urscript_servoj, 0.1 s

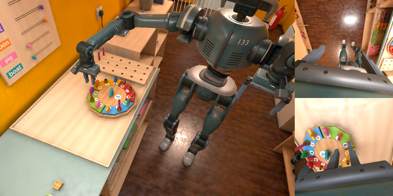R joints 64 71 -70 72 -97 83 -14, 460 -535 169, 0 -1 -100, 25 -97 1, 28. L joints 120 52 -90 116 -62 103 -113, 358 202 437, 0 0 -100, 0 -100 0, 110. Torso joints 489. Base. Camera 950 80 911, -59 -31 -75, -55 83 10
servoj([1.1100, 1.2312, -1.2144, 1.2587, -1.7014, 1.4441, -0.2439]) # right
rq_move(190) # right
servoj([2.1023, 0.9095, -1.5692, 2.0204, -1.0844, 1.7987, -1.9725]) # left
rq_move(0) # left
set_torso([0.489])
set_base([0.000, 0.000, 0.0000])

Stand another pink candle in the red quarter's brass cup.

servoj([1.0496, 1.3708, -1.2091, 1.3272, -1.6434, 1.4014, -0.3074]) # right
rq_move(182) # right
